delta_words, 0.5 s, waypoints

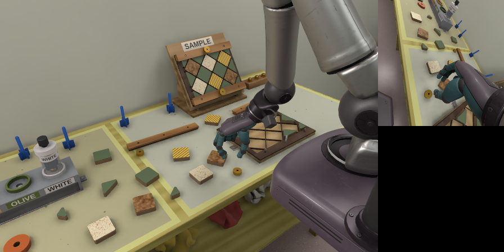R 106 528 672, 0 100 0, -99 0 16, 30, tips 15 24 124, 24 69 126, 6 69 125, -10 40 66, -22 39 60. Base. Camera 610, -2 53 84, 100 4 0

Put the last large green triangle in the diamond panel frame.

R right 1 tipaway 0t499500500i500500500m500501500r500500500l500500500 B493571504
